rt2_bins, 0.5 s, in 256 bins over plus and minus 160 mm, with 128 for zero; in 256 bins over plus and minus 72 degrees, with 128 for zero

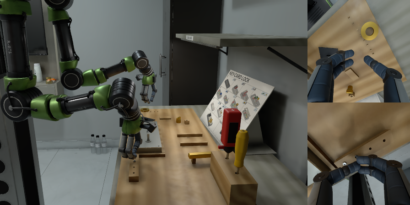R 408 -260 51, -4 -10 -99, -43 -90 11, 0, tips 0 -5 129, 12 5 130, -12 4 130. L 489 317 96, 0 1 -100, 66 75 0, 21, tips 0 20 145, 12 -19 146, -12 -19 146. Base. Camera 439 -1056 465, 5 96 -27, 100 -5 0

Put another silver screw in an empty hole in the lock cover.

0 128 128 124 128 128 128 226 128 120 129 128 137 129 128 137 129 128 128 128 128 128 128 212 128 128 128 128 128 128 128 128 128 128 128 128
